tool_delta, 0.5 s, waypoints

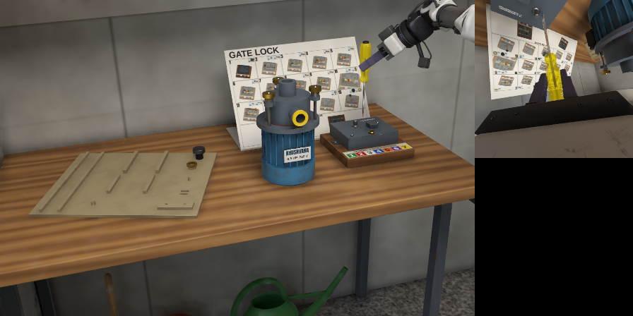R 325 409 1472, -66 64 39, -50 0 -86, 26. Base. Camera 663, -2 41 91, 100 5 0

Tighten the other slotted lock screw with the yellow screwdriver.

R509461488568500557474 B500500500
